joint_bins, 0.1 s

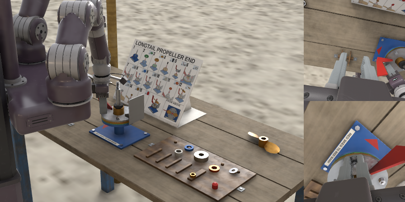R joints -55 52 35 63 0 30 -100, 324 182 105, 0 1 -100, 43 90 1, 12. L joints 33 31 5 104 0 40 -18, 401 414 307, 0 0 -100, 26 -96 0, 30. Torso joints 857. Base. Camera -368 -1419 945, 45 79 -42, 87 -50 0

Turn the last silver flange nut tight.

128 129 127 127 127 129 153 0 128 128 128 128 128 128 128 82 128 128 128 128
